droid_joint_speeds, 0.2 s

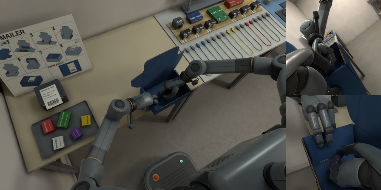R joints 56 61 -85 90 -49 38 152, 461 -58 882, -49 31 -81, 66 74 -12, 0, tips 35 77 94, 30 110 120, 6 40 65, -13 37 59. L joints 39 60 -68 93 -38 40 84, 475 47 902, 1 -42 -91, -3 91 -42, 12, tips 17 -36 122, 25 -64 124, 6 -65 124, -14 -43 56. Torso joints 700. Base. Camera 213 315 1791, 34 -26 -90, -49 -87 7

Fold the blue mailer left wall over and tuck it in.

[-0.01, 0.00, -0.09, -0.01, 0.19, 0.04, 0.45, 1.00, 0.000, 0.000, 0.000, 0.000, 0.000, 0.000, 0.000, 0.000, 0.000, 0.000, 0.000, 0.000, 0.00, 0.00, 0.00, 0.00, 0.00, 0.00, 0.00, 1.00, 0.000, 0.000, 0.000, 0.000, 0.000, 0.000, 0.000, 0.002, -0.007, 0.000, 0.000, 0.000, 0.000, 0.000, 0.000, 0.00]
